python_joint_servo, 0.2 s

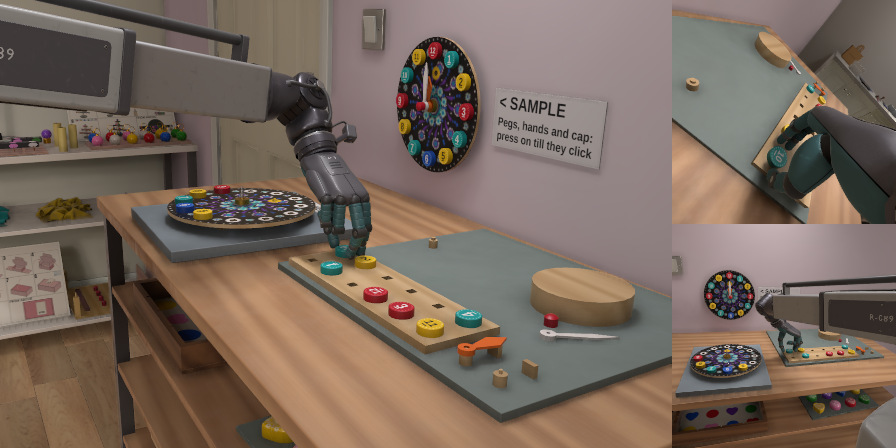R joints -15 80 205 -35 -92 107, 714 62 38, -1 0 -100, -1 -100 0, 38, tips 15 21 122, 24 74 123, 6 74 123, -8 31 78, -18 32 70. Torso joints 705. Base. Camera 137 -738 350, 55 79 -27, 82 -57 2
arm.servo_j([-0.258, 1.400, 0.205, -0.615, -1.599, 1.875])
arm.gripper.move(0.038)
arm.move_thumb(0.015, 0.021, 0.122)
arm.move_index(0.024, 0.074, 0.123)
arm.move_middle(0.006, 0.074, 0.123)
arm.move_ring(-0.008, 0.031, 0.078)
arm.move_little(-0.018, 0.032, 0.070)
torso.move(0.705)
base.move(0.000, 0.000, 0.000)

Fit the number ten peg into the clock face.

arm.servo_j([-0.257, 1.395, 0.206, -0.615, -1.594, 1.878])
arm.gripper.move(0.039)
arm.move_thumb(0.015, 0.020, 0.121)
arm.move_ring(-0.008, 0.031, 0.077)
arm.move_little(-0.017, 0.032, 0.070)
